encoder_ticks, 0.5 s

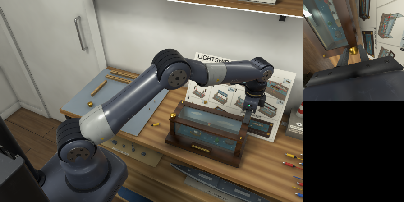R joints 43 66 35 0 80 -135, 533 -437 142, -1 0 -100, 100 5 -1, 33. Torso joints 575. Base. Camera -259 -485 877, 64 40 -66, 48 -88 -6
2533,2794,2447,2043,2954,509,33,575,0,0,2048

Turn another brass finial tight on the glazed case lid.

2533,2794,2448,2042,2953,260,0,575,0,0,2048
